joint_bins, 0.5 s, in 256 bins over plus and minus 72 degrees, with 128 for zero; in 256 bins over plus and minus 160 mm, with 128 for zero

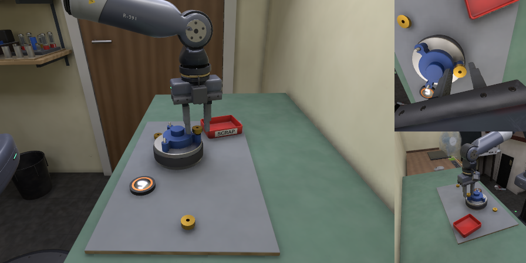R joints 9 55 52 0 72 86, 652 -92 95, 1 0 -100, 100 -9 1, 36. Torso joints 480. Camera 496 -613 365, 25 85 -46, 95 -30 -3

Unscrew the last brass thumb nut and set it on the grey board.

128 128 127 128 129 129 28 128
